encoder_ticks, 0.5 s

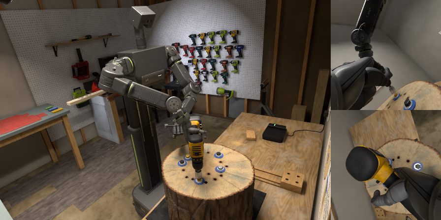R joints 94 43 -119 83 -110 36 17, 681 -237 1110, 82 44 -37, -18 -41 -89, 27, tips 28 20 95, 17 81 100, 5 38 76, -8 29 69, -25 43 67. L joints 40 1 -81 71 -78 -25 120, 513 -231 1053, 54 -61 -57, -38 43 -82, 0, tips 29 -55 86, 17 -35 54, 5 -34 54, -8 -32 49, -19 -31 45. Torso joints 922. Base. Camera 1113 -817 1566, -69 61 -38, 70 71 -12
3117,2532,693,2988,801,2460,2242,27,28,20,95,17,81,100,5,38,76,-8,29,69,-25,43,67,2502,2065,1123,2859,1159,1762,3411,0,29,-55,86,17,-35,54,5,-34,54,-8,-32,49,-19,-31,45,922,0,0,2048

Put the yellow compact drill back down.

3181,2548,694,3019,872,2516,2198,14,26,68,74,18,75,103,5,32,65,-9,36,38,-19,35,37,2507,2069,1114,2865,1168,1755,3410,0,29,-55,86,17,-35,54,5,-34,54,-8,-32,50,-18,-31,46,923,0,0,2048
